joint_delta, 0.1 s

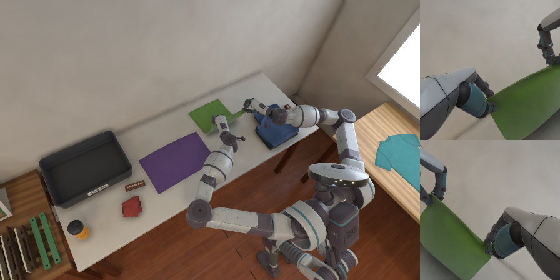R joints 121 50 -81 116 21 -54 72, 866 -90 196, 61 16 -78, 75 20 63, 0, tips 19 44 154, 30 62 155, 5 63 155. L joints 133 55 -96 116 19 -50 80, 867 147 199, 62 -12 -77, -76 17 -63, 0, tips 25 -47 154, 33 -67 156, 5 -58 153. Torso joints 273. Base. Camera 116 837 1546, 41 -36 -84, -56 -83 8

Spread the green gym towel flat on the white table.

R479516496539482481516500t505532488i498481491m501491495 L486518489540478481517500t500472488i496519492m501506497 B500500500
